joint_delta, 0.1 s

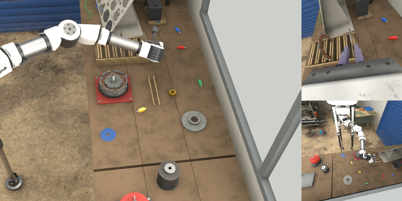R joints -42 92 117 49 124 89 -111, 849 415 911, -12 82 -56, 99 14 0, 18. Torso joints 660. Base. Camera 758 -1023 2274, 6 63 -78, 100 -2 6

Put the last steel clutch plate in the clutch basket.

R502483505477506479503496
